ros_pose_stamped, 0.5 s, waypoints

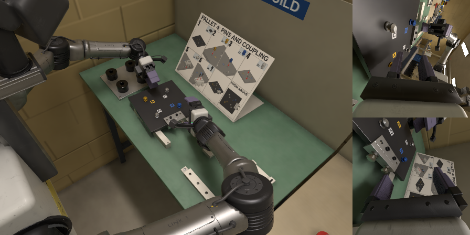R 595 75 119, 27 90 -34, 22 28 93, 94. L 583 297 114, -11 -91 -41, -5 -40 91, 38. Base. Camera 166 -402 847, 39 51 -77, 79 -61 0
right_pose: {position: {x: 0.5947, y: 0.0750, z: 0.1192}, orientation: {x: 0.169, y: 0.800, z: 0.574, w: 0.046}}
right_gripper: {position: 0.0940}
left_pose: {position: {x: 0.5830, y: 0.2970, z: 0.1135}, orientation: {x: 0.837, y: -0.051, z: -0.031, w: 0.543}}
left_gripper: {position: 0.0380}
base: {forward: 0.0000, left: 0.0000, turn_left: 0.000}

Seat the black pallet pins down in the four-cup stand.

right_pose: {position: {x: 0.5572, y: 0.0754, z: 0.1183}, orientation: {x: 0.162, y: 0.765, z: 0.622, w: -0.055}}
left_pose: {position: {x: 0.5832, y: 0.2973, z: 0.1137}, orientation: {x: 0.838, y: -0.052, z: -0.030, w: 0.543}}
base: {forward: 0.0000, left: -0.0002, turn_left: 0.000}
